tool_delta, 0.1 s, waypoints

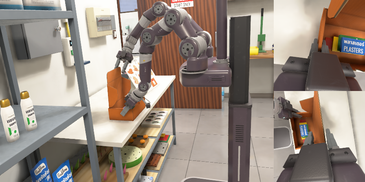R -139 285 1577, -42 78 -46, -90 -30 31, 42. L -123 510 1388, -61 76 21, 33 0 94, 13. Base. Camera 1339, -2 27 96, 100 9 0

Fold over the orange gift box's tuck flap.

R500495511500500500460 L500500500499500500487 B500500499
